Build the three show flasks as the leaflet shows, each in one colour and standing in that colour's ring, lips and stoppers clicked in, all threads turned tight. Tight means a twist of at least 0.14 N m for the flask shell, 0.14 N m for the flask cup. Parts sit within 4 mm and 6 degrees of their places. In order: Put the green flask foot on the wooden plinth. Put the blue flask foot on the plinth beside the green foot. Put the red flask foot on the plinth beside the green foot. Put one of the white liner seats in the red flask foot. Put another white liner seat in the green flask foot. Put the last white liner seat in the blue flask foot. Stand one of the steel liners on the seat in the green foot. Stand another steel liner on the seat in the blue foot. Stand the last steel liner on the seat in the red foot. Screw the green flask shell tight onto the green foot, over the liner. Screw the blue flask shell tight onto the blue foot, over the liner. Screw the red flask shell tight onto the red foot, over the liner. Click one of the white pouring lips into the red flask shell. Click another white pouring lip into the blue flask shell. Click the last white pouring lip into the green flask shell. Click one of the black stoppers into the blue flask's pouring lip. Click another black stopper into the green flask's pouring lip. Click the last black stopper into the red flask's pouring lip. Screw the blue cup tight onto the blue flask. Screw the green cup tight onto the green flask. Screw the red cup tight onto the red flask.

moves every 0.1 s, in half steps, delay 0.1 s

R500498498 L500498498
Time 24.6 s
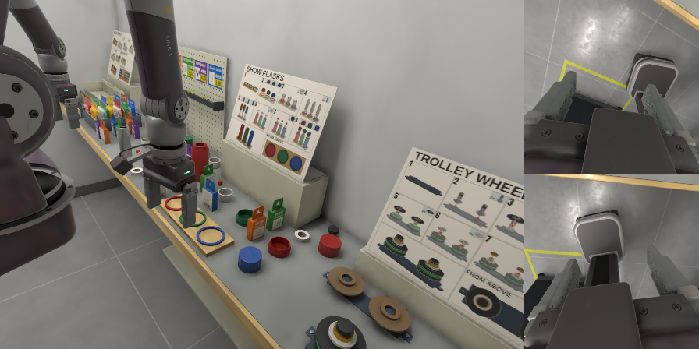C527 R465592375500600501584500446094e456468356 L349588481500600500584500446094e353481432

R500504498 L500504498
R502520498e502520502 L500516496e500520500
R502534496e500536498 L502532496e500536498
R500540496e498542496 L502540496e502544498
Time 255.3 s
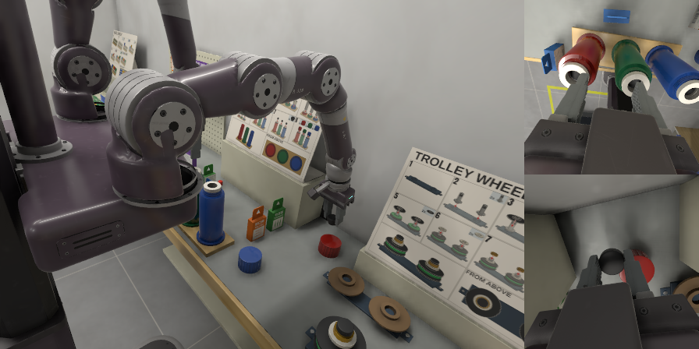C527 R572626433517597514565500424034e529516397 L456591454501600500564499423062e436468439

R426446434 L467476590502498502500
R420450436 L467478588502498502500
R415454441498498502500 L468480580
R411456447498494502500 L473484564502498502500
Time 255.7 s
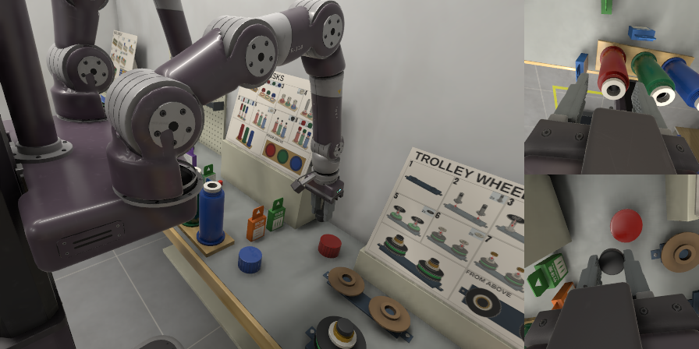C527 R557615420517597514564500423034e524496392 L450586473500600499566499425062e429467447

R405458455498492502500 L482490543
R402462463498490502500 L491494521
R396464474498484502500 L496498506502500500500
R395464484498480502500
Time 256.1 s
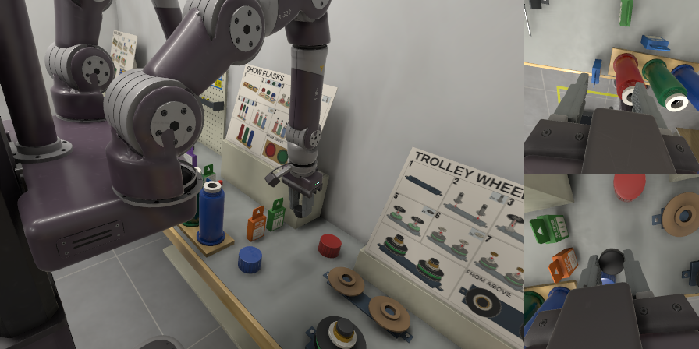C527 R538606411516598515568500427034e515483389 L446583483500600499566500425062e427467450

R393464492500476502500 L500500498
R392466502500470502500
R392466512500466502500
R395468520500464502500
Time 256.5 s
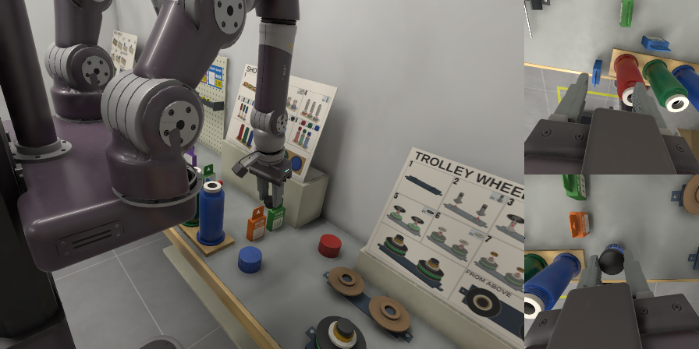C527 R517599409513598517580499440034e502474390 L446584483500600500566500425062e427468450

R399468526500462502500
R403466529500462502500e425472490
R408470533500462502500e431478490
R412480537500464502500e440488499
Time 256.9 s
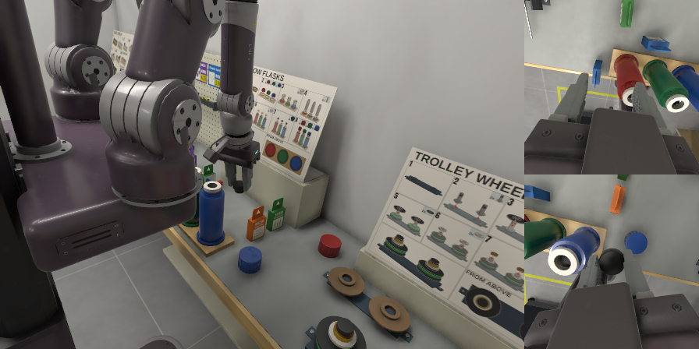C527 R496592414509598519593499462034e486468390 L446584483500600500566500425062e427468450

R422496536500468502500
R445516527500478502500
R469524516500488502500
R486516507 L500498498
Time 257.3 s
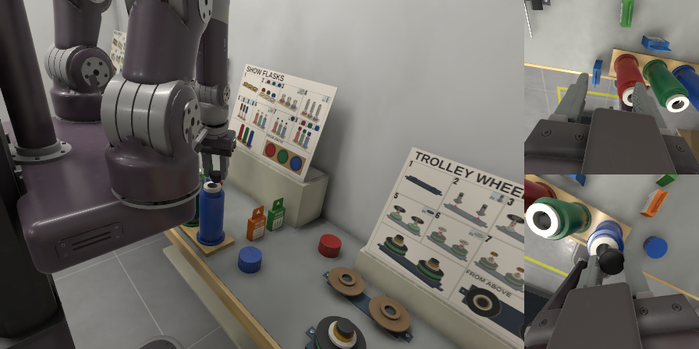C527 R481591421504598520599499483034e476468392 L446584483500600500566500425062e427468450

hold
hold
R498498496
hold
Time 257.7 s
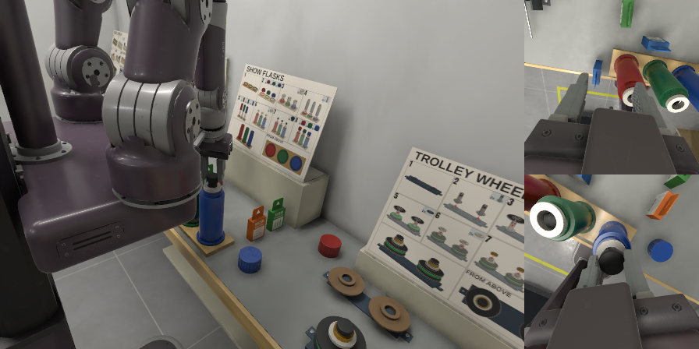C527 R479594422503598520599500485034e475470394 L446584483500600500566500425062e427468450

hold
L502498496
hold
hold
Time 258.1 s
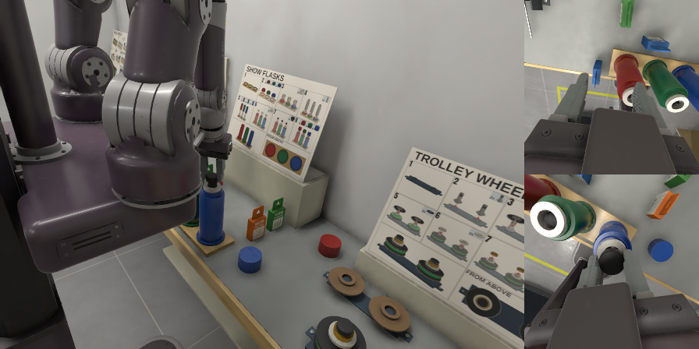C527 R479594422503598520599500485034e475470394 L446584483500600500566500425062e427468450

hold
R498502500502498500500
R498504500
R498506500
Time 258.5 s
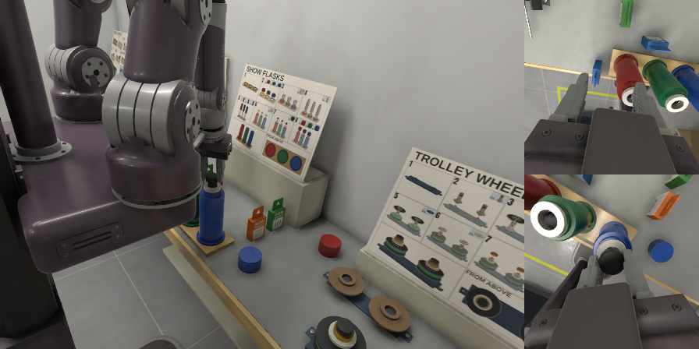C527 R479594422503598521599500486034e475470394 L446584483500600500566500425062e427468450

R498506498
R500506496
R500506496
R500504498
